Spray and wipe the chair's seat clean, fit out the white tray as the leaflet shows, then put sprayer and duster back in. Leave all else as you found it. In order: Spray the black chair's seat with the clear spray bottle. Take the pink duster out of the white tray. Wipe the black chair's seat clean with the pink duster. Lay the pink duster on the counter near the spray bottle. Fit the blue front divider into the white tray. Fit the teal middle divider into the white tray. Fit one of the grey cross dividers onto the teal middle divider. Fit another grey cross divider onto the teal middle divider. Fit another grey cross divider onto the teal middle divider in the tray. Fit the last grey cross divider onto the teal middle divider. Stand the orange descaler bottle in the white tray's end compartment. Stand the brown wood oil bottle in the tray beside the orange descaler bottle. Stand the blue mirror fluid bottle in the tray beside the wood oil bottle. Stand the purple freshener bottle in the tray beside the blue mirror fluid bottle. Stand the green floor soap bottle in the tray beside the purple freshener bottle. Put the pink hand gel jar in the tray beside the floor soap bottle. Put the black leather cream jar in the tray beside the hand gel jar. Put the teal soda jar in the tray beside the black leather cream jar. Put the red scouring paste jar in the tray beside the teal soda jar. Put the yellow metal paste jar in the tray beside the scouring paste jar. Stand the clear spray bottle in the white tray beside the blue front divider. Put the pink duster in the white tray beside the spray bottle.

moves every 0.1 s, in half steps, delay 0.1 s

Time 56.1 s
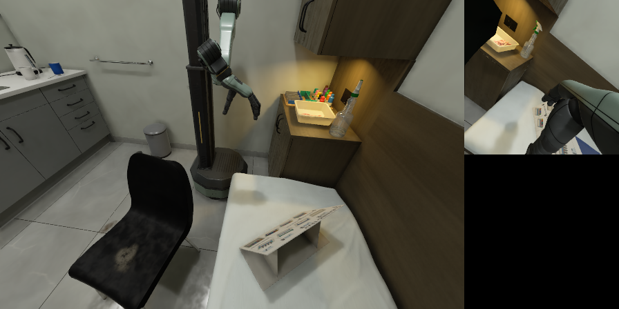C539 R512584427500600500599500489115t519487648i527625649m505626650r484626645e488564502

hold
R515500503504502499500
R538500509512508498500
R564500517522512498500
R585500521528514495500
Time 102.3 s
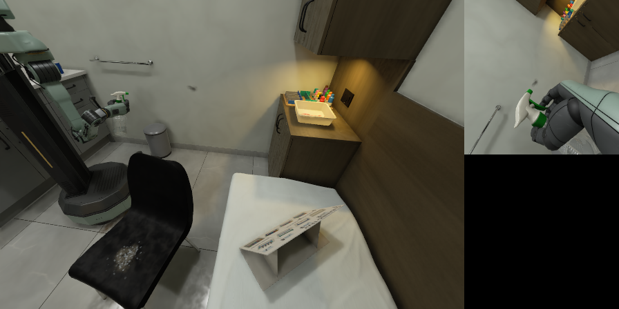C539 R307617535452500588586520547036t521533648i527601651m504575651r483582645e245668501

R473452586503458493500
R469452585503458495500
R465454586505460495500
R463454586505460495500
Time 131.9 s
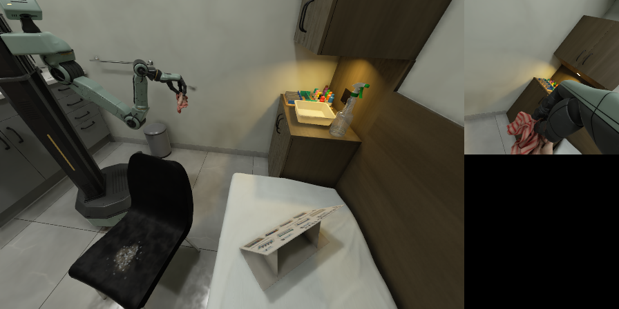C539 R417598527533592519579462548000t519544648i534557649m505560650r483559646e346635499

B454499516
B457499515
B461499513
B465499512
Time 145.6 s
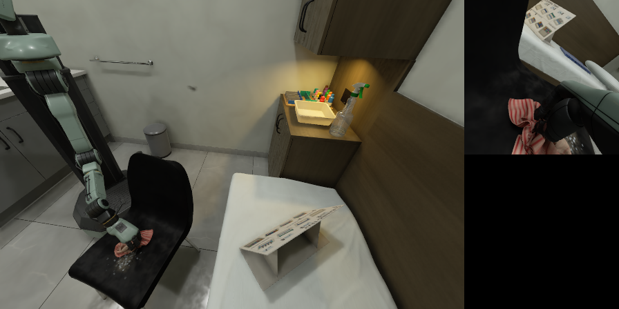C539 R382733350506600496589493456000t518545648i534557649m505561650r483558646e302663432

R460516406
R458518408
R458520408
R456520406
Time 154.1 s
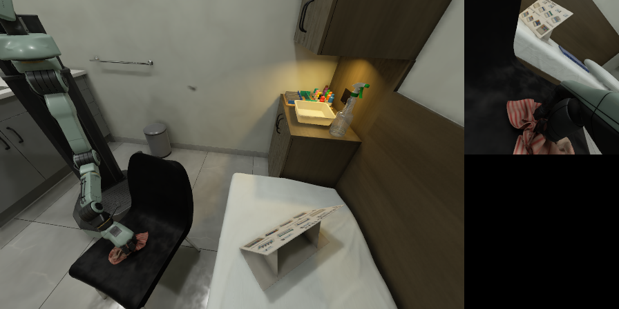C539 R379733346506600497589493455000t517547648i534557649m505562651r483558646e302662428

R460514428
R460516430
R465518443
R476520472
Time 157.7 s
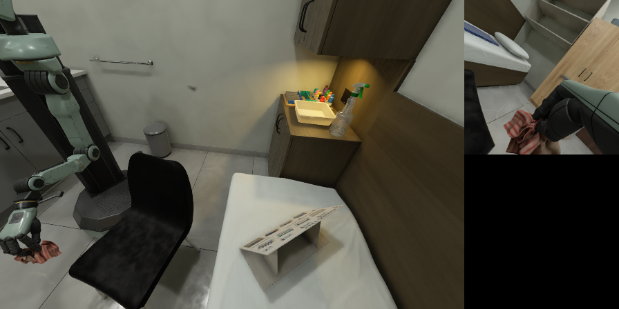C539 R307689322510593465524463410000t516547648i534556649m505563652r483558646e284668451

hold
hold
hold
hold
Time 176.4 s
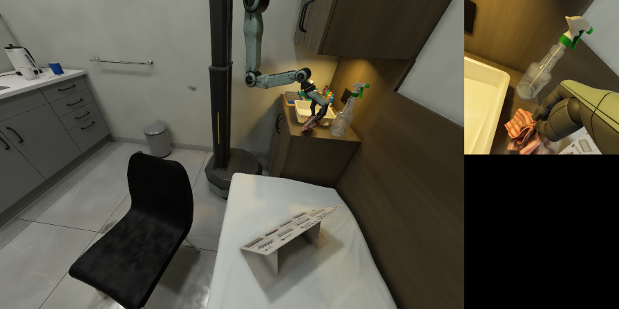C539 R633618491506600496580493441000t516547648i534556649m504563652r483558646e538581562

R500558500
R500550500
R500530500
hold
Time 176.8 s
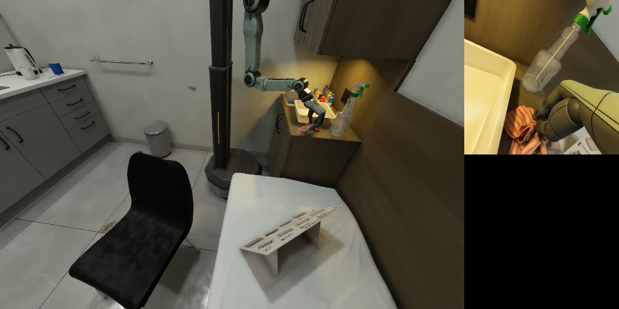C539 R633631491506600496580493441000t516547648i534556649m504563652r483558646e537581563

hold
hold
Rt506522491i493491496m502490494r500503500
R500496502500498502500t504505497i494504500m501505498r500508500
R500476502t503484501i496521502m501517499r500522502
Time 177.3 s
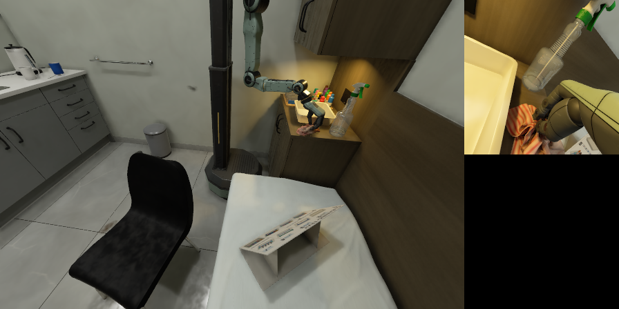C539 R633632491506600496580493441000t516547648i533557649m505563652r483559646e536581563

R500452500t504476502i499527500m500519499r500524500
R500440500t504474502i498526499m500516499
R500438500t501487500i498515499m500512499r501509499
R500438500500500500500t500497500i498505500m500506500r500506500
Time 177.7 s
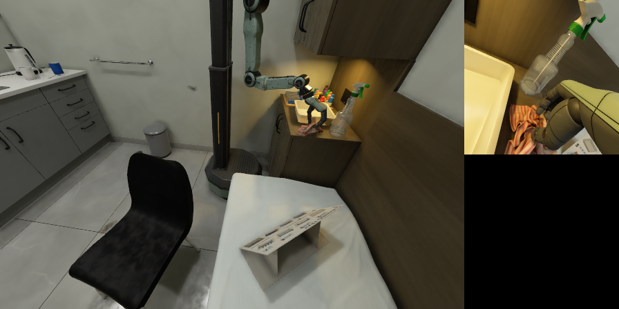C539 R633623492506600496581493441037t519527649i529583650m505582650r483583646e537581562

R502442500
R502466500i500499500
R500488500
hold
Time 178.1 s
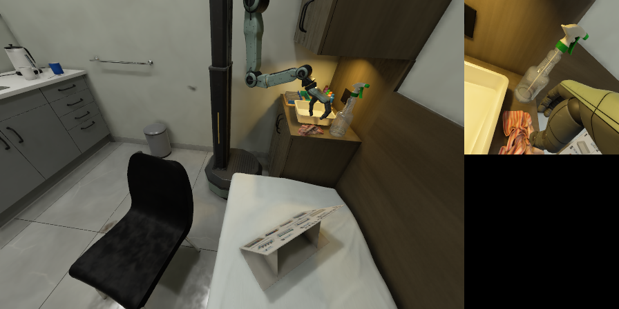C539 R633612492506600496581493441046t520523649i527589650m505588650r484589646e539581561

hold
hold
Rt500496501i501506502m500502500r500499499
Rt500485502i502518503m501512501r501484492
Rt500474500i502525501m502525501r502464471
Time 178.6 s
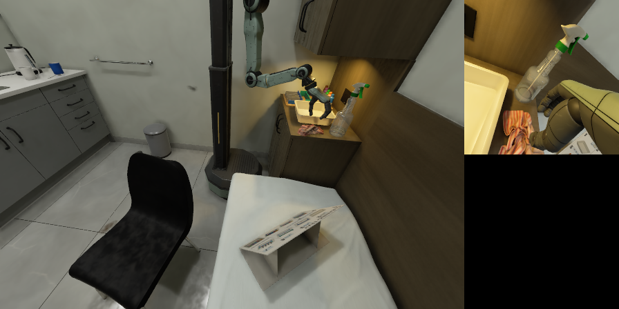C539 R633611492506600496581493441050t519521650i527592651m505589650r484588645e539581560

Rt500471498i503529497m503532500r503462448
Rt500478497i502520497m502525499r502479450
Rt500487498m501514498r501495466
hold
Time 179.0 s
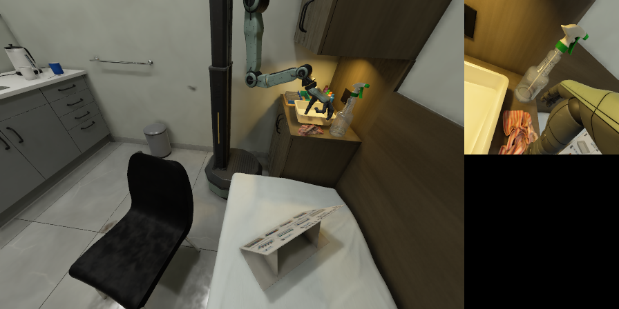C539 R633611492506600496581493441115t519490648i530624650m508623651r486548590e539581560

Ri500501500r500500493
hold
hold
R504502522500498500500t500504501i500499500m500499500
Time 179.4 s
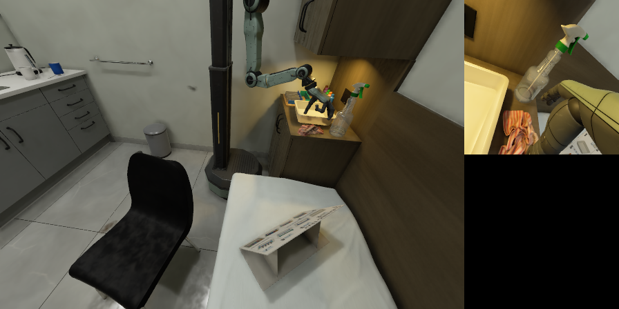C539 R633611492506600496581493441115t519487647i531625649m508626650r486549580e539581560

R506502546500494500500t500509501i500497500m500496500
R508500564500492500500t500512501i500494500m500492500
R510498575500492500500t500513500i501494499m500490500
R511500583500490500500t500511500i501493499m500489500
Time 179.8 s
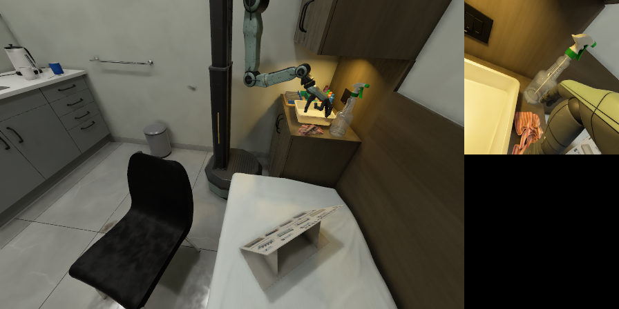C539 R634612502506600496583493445102t520497648i530617651m508620650r486549580e536581563

R514500587500488500500t500511500i500492499m500489500
R515500589502488500500t500511500i500491500m500489500
R513498589502490500500t500511500i500490500m500489500
R513498589502490500500t500511500i500489500m500489500
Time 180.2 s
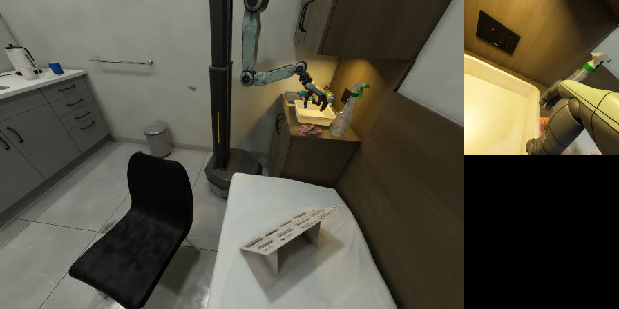C539 R637612522506600496587493452076t519511648i531607650m508606650r486549580e531581567

R513498591502488500500t500511500i500489500m500489500
R513498591502488500500t500509500i500489500m500489500
R513498591502488502500t500508500i500489500m500489500
R513498589502488502500t500508500i500489500m500489500
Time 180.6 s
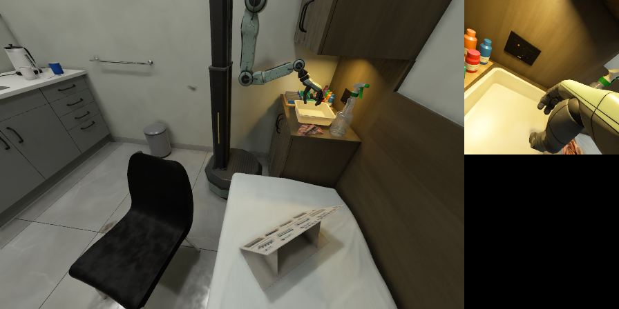C539 R640611542506600496591493459050t519524648i531593650m508592650r486549580e527581568

R513496589502488500500t500507500i500489500m500494500
R513496591502488500500t500504499i500497499m500497499r500500499
R513498589502488500500t500498500i500499500m500499500r501500500
R515498589502488500500t500499500i500498500m500497500
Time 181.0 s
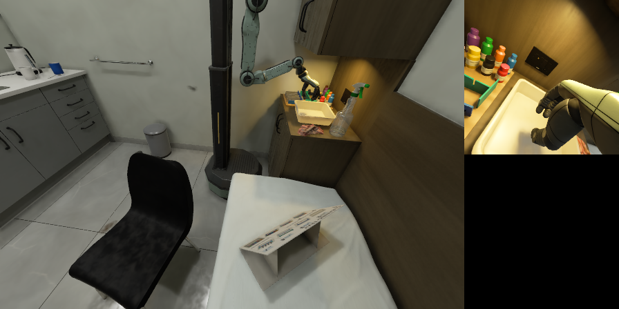C539 R643610562506600497594493467033t520531648i531583650m508584649r486549579e527581566

R515498591502488500500t500502500i500498500m500499500
R513498591500490502500t501514497i499493498m500494498r499500497
R513500589500490502500t500501500i500499500m500499500r499500500
R513500589502488500500t500501500i500499500m500499500
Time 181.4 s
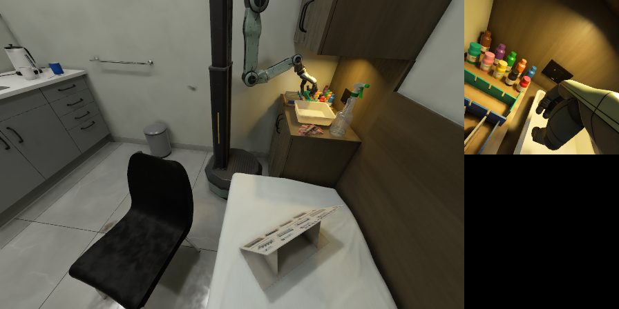C539 R646610582506600497597494475024t520536647i530579649m508580648r487549578e532581567

R513500589502488500500t500506499i500496500m500496500r500500499
R513502589502488502500t500499500i500501500m500500501r500500501
R513504589502488500500t500496501i500502501
R512508587502490500500
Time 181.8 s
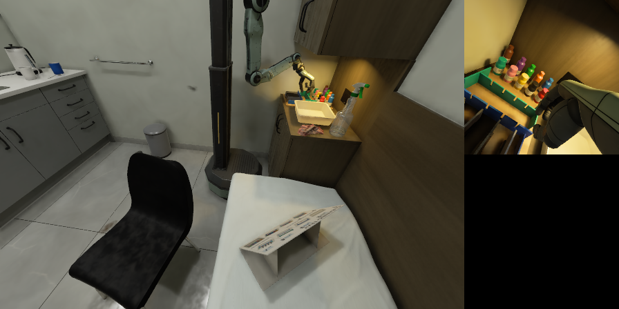C539 R649610602506600498598494484022t520537647i530578649m508578649r486549579e540581570

R511512581502490500500
R511514567502490500500m500501500
R508518553502492500500
R505522538
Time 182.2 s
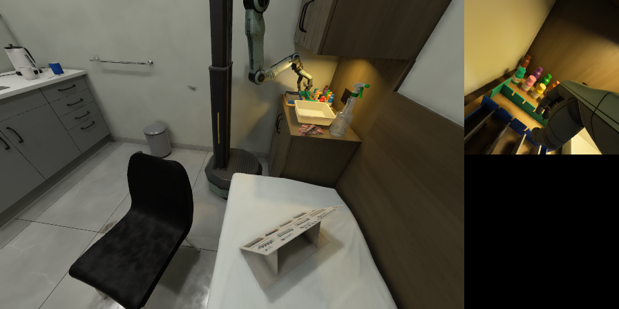C539 R652613619506600499599494491030t520532648i531580650m508580650r486549580e546580575

R503526526502498500500
R503530514
R501530504500498500500
R500520500
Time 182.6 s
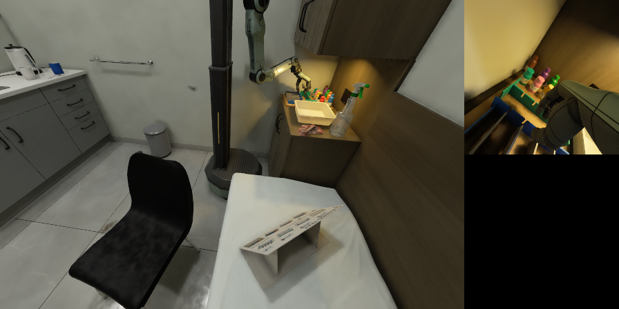C539 R652619624506600499600494493030t520532648i531580650m508581650r486549580e547580576

hold
hold
hold
R498510498t500501500i500497500m500498500
R498522498502500500500t500504500i500494500m500495500
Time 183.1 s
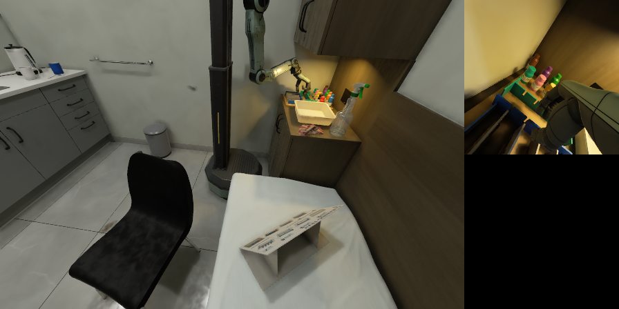C539 R652621624506600499600494493030t520532648i531580650m508581650r486549580e547580576

R500526498i500494500
R500524500t500504500i500494500m500495500
R500518500t500503501i500494500m500495500
R500510500t500503501i500494500m500495500
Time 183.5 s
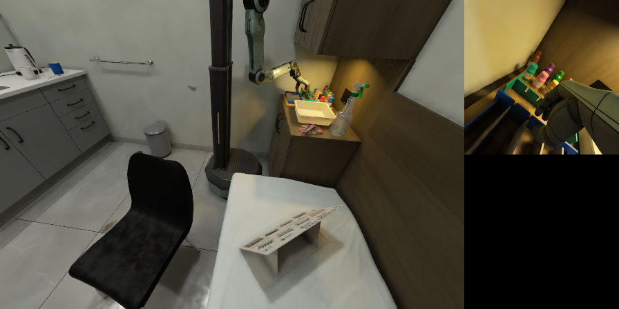C539 R652626624506600500600494493020t520536648i531574650m508576650r486549580e546580575

Rt500504500i500493500m500495500
Rt500506500i500493500m500495500
Rt500507500i500493500m500495500
Ri500495499m500495500
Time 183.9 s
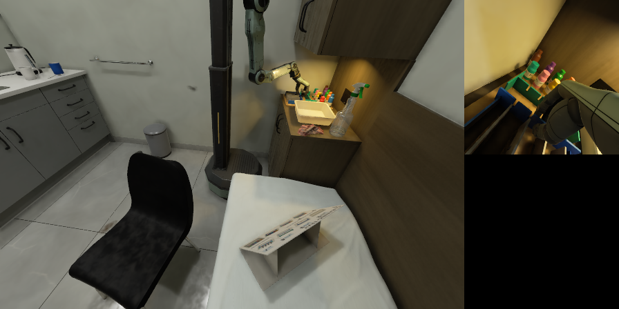C539 R652627624506600500600494493009t520540649i531566651m508569650r486549580e546580575

Rt500504500i500497499m500495500
Rt500506498i499495498m500499499
Rt501513495i498492497m500497497r500500497
Rt501519493i497488496m500494496r500500496
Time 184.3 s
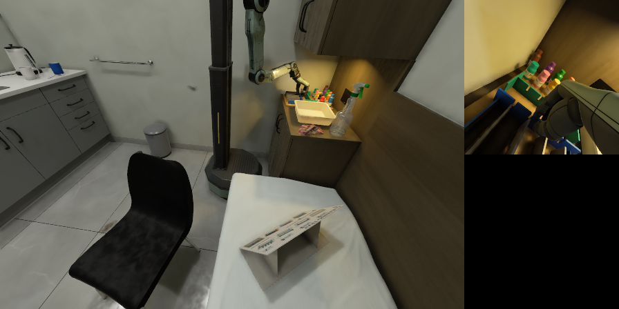C539 R652627624506600500600494493001t520544650i531564651m508564650r486549580e546580575

Rt502519493i497488496m499492496
Rr500500497
Rm499492496r500500497
Rt503519493r500500497
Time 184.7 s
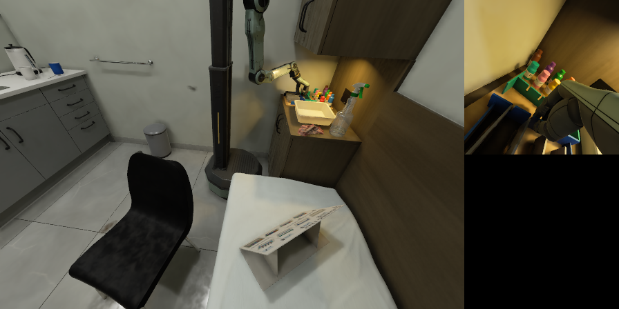C539 R652627624506600500600494493000t519545649i531561650m508565649r486549576e546580575

R500496500r500501497
R500478500r500501497
R500458500
R500446500r500501497
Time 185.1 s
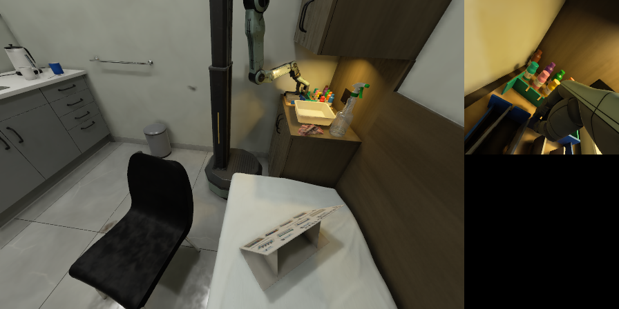C539 R652626624506600500600494493000t519545649i531561651m508565649r486549572e546580575

R500444500
R500446500
R500452498r500501498
R499466486
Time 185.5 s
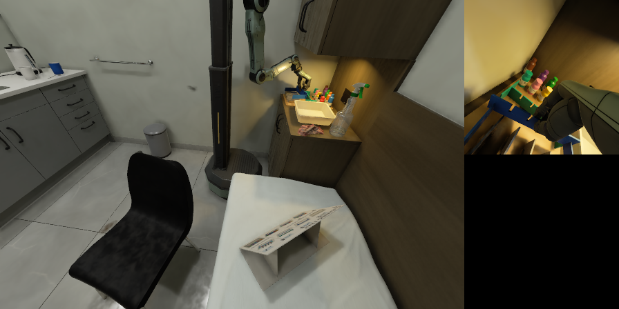C539 R652614624507600500600493493000t519545649i531561651m508565649r486550569e548580576

R498478468502500498500
R497482442503500495500
R497484419503502493500
R497486407504504489500
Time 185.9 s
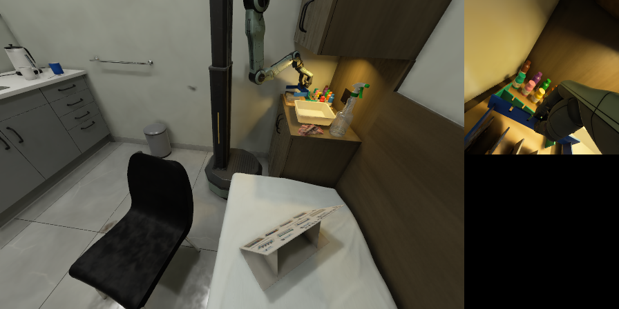C539 R652608617508600501599492493000t519545649i531561651m508565649r486551567e545580574

R498486403504504487500
R500488402504506487500
R502492402501510486500
R504494402501512486500
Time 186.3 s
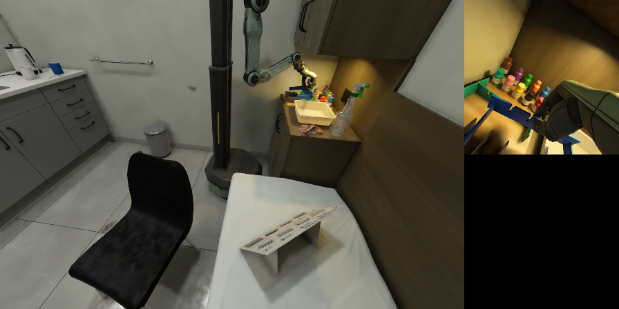C539 R652604596517598505598484489000t519545649i531561650m508565649r486551567e535581567

R504496404502512487500t504519493
R506498403500514492500
R508502403497516496500
R510504402496518503500
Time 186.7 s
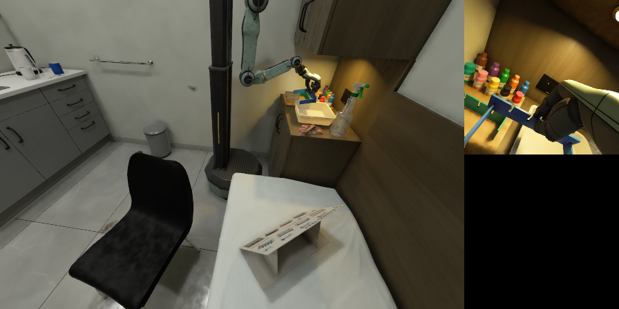C539 R653603574526597504595476480000t519545649i531561651m508565649r486551567e527581566

R511506404498518511500
R510506411498518521500
R508510421499514527500
R504514446498510523500
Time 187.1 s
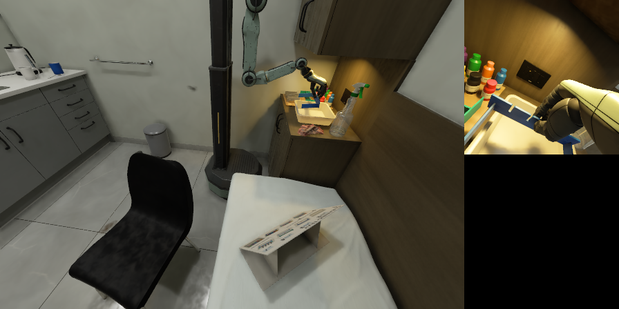C539 R655605553519598500593482468000t519545649i531561651m508565649r486551567e533581566

R503518471499506516500
R500530488
R500538498498500502500
R498528500
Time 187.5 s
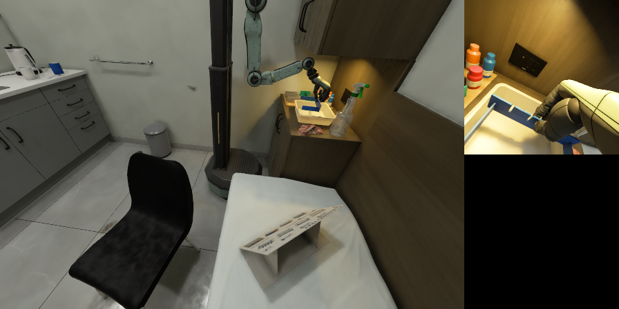C539 R655610544506600500593494464000t519545649i531561651m508565649r486551567e541581565

hold
hold
hold
R500502502502492500500t505519493i497489495m500493497
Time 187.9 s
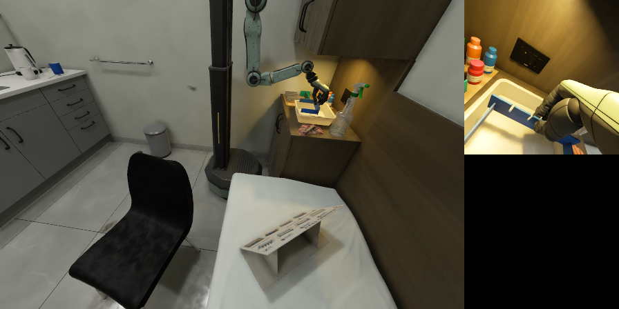C539 R655613544506600499593494464000t519545649i531561651m508565649r486551567e540581565

R502508502504486501500
R500520498504490501500
R500530498
R500536500
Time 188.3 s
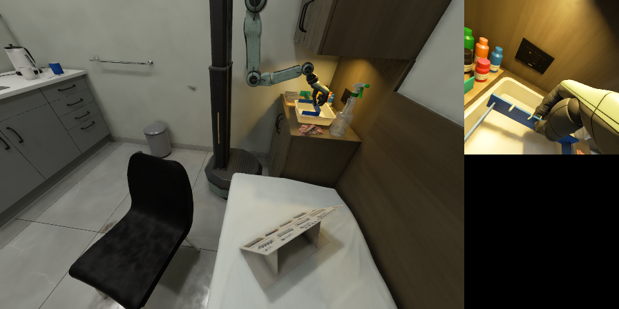C539 R655616545505600502595496470000t520545649i532561650m509565649r486551567e540581565

R500536502
R498534500
R496532501
R494528501
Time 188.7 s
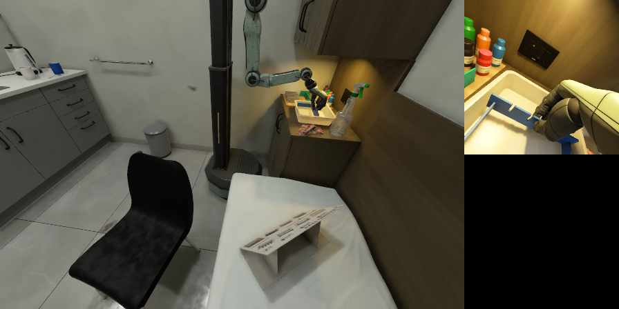C539 R655624545505600502595495470000t520545649i532561650m509565649r486551567e538581565

R494522501
R496512501
hold
R500500500
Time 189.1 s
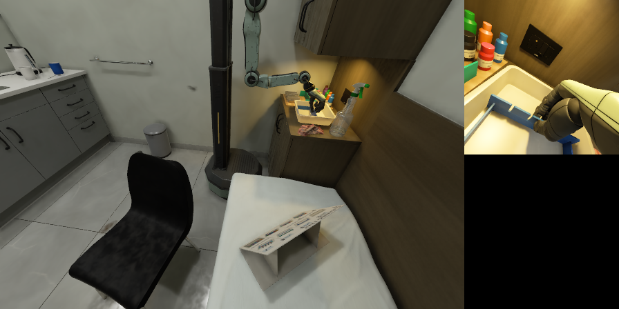C539 R654628545506600502595495470000t520545649i532561650m509565649r486551567e537581565

hold
Rt504514495i497491497m499494497
Rt501505499i499497499m500498499
R498500500t500499500i500500499m500501500
Ri500501500
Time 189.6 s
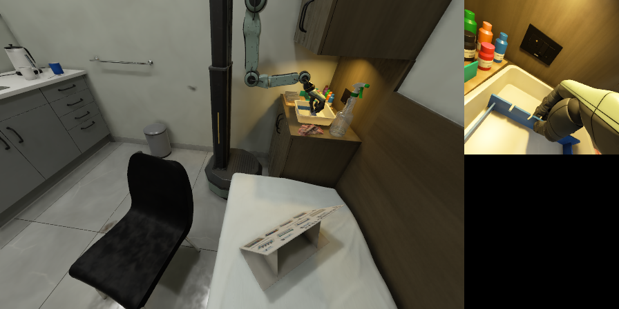C539 R654628545506600502595495470000t520544649i532562650m509565649r486551567e537581565

Ri500501500m500501500
R500498500t500500499i500501500m500501500
R500494500t500498500i500504500m500503500
R500472500t500493500i500509500m500507500r500499504
R500448502t500490500i500516501m500510500r500497507
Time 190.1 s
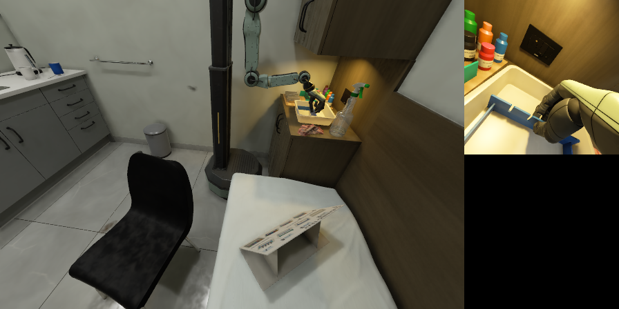C539 R654628545506600502595495470004t520542648i532564650m509567649r486551567e536581566

R501444506t500489500i499514500m500511500r500497508
R503452514t500493500r500499507
R507460535498496500500t500497500i499503499r500500505
R511466561498494500500t500501500r500500504
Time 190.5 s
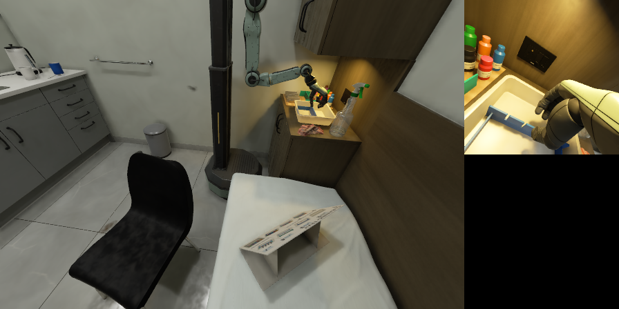C539 R654617546506600502595495470029t520531649i531580650m509579649r486548576e538581565

R516472587500492500500t500501500
R522478606500490500500m499501500
R524486616498490500500
R524492618498490500500
